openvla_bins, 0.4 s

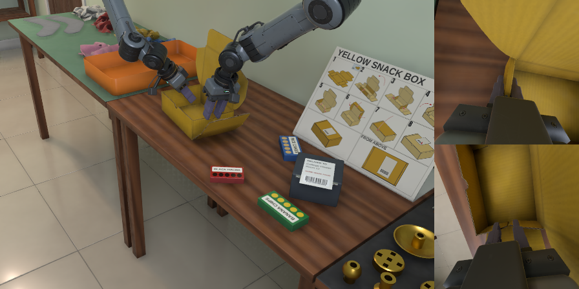R -15 -96 1299, -29 70 65, 85 -13 51, 28. L -96 -168 1492, 49 56 67, 50 44 -74, 16. Base. Camera 666, 4 -85 -52

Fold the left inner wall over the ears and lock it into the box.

128 128 128 128 128 128 79 127 127 130 116 130 123 22 128 128 128
